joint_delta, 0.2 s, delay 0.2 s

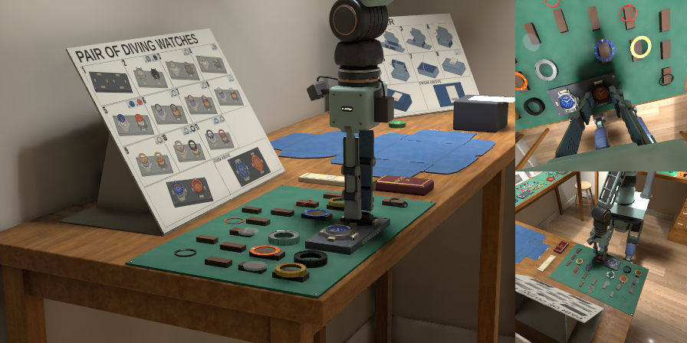R joints -17 35 -22 117 23 33 -17, 456 -15 46, 0 0 -100, -8 -100 1, 39. Torso joints 436. Base. Camera 89 1231 399, 39 -89 -23, -92 -39 -2

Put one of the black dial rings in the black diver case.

R514474492525500481492504
